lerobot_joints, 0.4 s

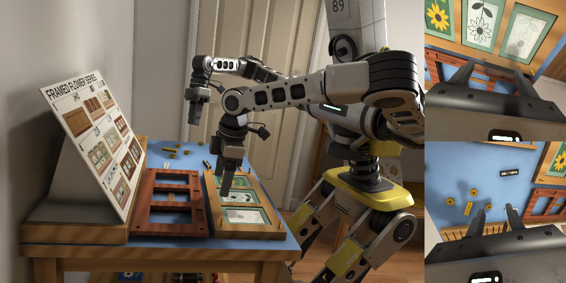R joints 126 68 -120 104 -72 78 -153, 440 -315 142, 14 19 -97, -10 98 17, 44. L joints 115 25 -121 90 -62 64 -138, 484 85 90, 3 -14 -99, 22 97 -13, 84. Torso joints 287. Base. Camera 783 739 403, -36 -89 -28, -93 34 10
{"right_j1.pos": 126.4, "right_j2.pos": 68.1, "right_j3.pos": -120.4, "right_j4.pos": 104.1, "right_j5.pos": -71.7, "right_j6.pos": 78.2, "right_j7.pos": -153.0, "right_grip.pos": 40, "left_j1.pos": 115.5, "left_j2.pos": 24.5, "left_j3.pos": -121.3, "left_j4.pos": 90.2, "left_j5.pos": -62.2, "left_j6.pos": 63.9, "left_j7.pos": -138.5, "left_grip.pos": 76, "t1.pos": 286.6, "forward.pos": 0.0, "left.pos": 0.0, "turn_left.pos": 0.0}

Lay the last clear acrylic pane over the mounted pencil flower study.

{"right_j1.pos": 124.4, "right_j2.pos": 62.0, "right_j3.pos": -122.1, "right_j4.pos": 96.9, "right_j5.pos": -74.2, "right_j6.pos": 86.5, "right_j7.pos": -160.6, "right_grip.pos": 40, "left_j1.pos": 115.2, "left_j2.pos": 27.3, "left_j3.pos": -125.7, "left_j4.pos": 95.8, "left_j5.pos": -70.7, "left_j6.pos": 63.4, "left_j7.pos": -136.3, "left_grip.pos": 71, "t1.pos": 286.4, "forward.pos": 0.1, "left.pos": 0.0, "turn_left.pos": 0.0}
